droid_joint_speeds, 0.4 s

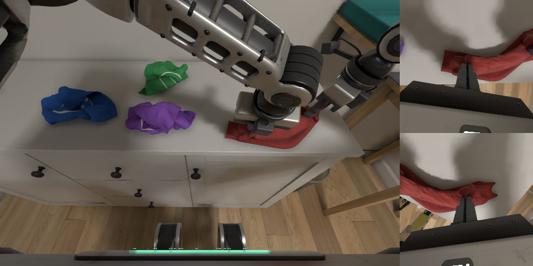R joints 87 73 -90 114 89 -76 -1, 417 -300 849, 15 14 -98, 66 -75 0, 3. L joints 113 -12 -112 96 87 -63 98, 370 -135 850, 36 -8 -93, -21 -98 0, 3. Torso joints 313. Base. Head 0 54. Camera 113 0 1176, 58 0 -81, 0 -100 0

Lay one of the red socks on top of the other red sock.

[-0.09, 0.00, -0.06, 0.01, -0.09, 0.13, 0.01, 1.00, -0.04, -0.06, -0.11, -0.02, -0.05, 0.10, 0.07, 0.98, -0.001, 0.000, 0.000, 0.000, 0.00, 0.00]
